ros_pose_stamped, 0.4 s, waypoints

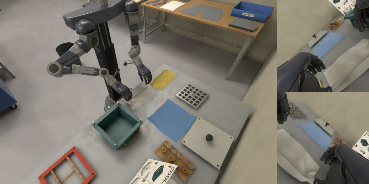R 426 -232 84, 26 5 -96, 95 17 27, 47, tips 15 16 124, 21 78 125, 4 78 126, -12 78 122, -27 80 109. L 424 -34 84, 26 -6 -96, -94 21 -27, 48, tips 15 -16 124, 21 -78 126, 4 -78 126, -13 -78 122, -27 -80 109. Base. Camera 976 -631 916, -47 44 -76, 73 68 -5
right_pose: {position: {x: 0.4256, y: -0.2322, z: 0.0836}, orientation: {x: 0.634, y: 0.761, z: 0.103, w: 0.087}}
right_gripper: {position: 0.0468}
right_thumb: {thumb_x: 0.0153, thumb_y: 0.0160, thumb_z: 0.1239}
right_index: {index_x: 0.0209, index_y: 0.0779, index_z: 0.1250}
right_middle: {middle_x: 0.0038, middle_y: 0.0778, middle_z: 0.1256}
right_ring: {ring_x: -0.0124, ring_y: 0.0783, ring_z: 0.1217}
right_little: {little_x: -0.0272, little_y: 0.0803, little_z: 0.1088}
left_pose: {position: {x: 0.4237, y: -0.0344, z: 0.0838}, orientation: {x: -0.618, y: 0.775, z: -0.107, w: 0.084}}
left_gripper: {position: 0.0475}
left_thumb: {thumb_x: 0.0152, thumb_y: -0.0155, thumb_z: 0.1244}
left_index: {index_x: 0.0206, index_y: -0.0780, index_z: 0.1257}
left_middle: {middle_x: 0.0039, middle_y: -0.0782, middle_z: 0.1255}
left_ring: {ring_x: -0.0126, ring_y: -0.0779, ring_z: 0.1218}
left_little: {little_x: -0.0272, little_y: -0.0802, little_z: 0.1091}
base: {forward: 0.0000, left: 0.0000, turn_left: 0.000}

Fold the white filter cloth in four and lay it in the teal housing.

right_pose: {position: {x: 0.4255, y: -0.2322, z: 0.0859}, orientation: {x: 0.634, y: 0.762, z: 0.099, w: 0.086}}
right_gripper: {position: 0.0467}
right_thumb: {thumb_x: 0.0152, thumb_y: 0.0161, thumb_z: 0.1239}
right_index: {index_x: 0.0213, index_y: 0.0782, index_z: 0.1256}
right_middle: {middle_x: 0.0041, middle_y: 0.0775, middle_z: 0.1254}
right_ring: {ring_x: -0.0132, ring_y: 0.0787, ring_z: 0.1222}
right_little: {little_x: -0.0271, little_y: 0.0804, little_z: 0.1088}
left_pose: {position: {x: 0.4238, y: -0.0332, z: 0.0851}, orientation: {x: -0.618, y: 0.775, z: -0.104, w: 0.083}}
left_thumb: {thumb_x: 0.0153, thumb_y: -0.0149, thumb_z: 0.1240}
left_index: {index_x: 0.0208, index_y: -0.0782, index_z: 0.1253}
left_middle: {middle_x: 0.0038, middle_y: -0.0773, middle_z: 0.1255}
left_ring: {ring_x: -0.0130, ring_y: -0.0771, ring_z: 0.1218}
left_little: {little_x: -0.0280, little_y: -0.0795, little_z: 0.1093}
base: {forward: -0.0001, left: -0.0002, turn_left: 0.000}
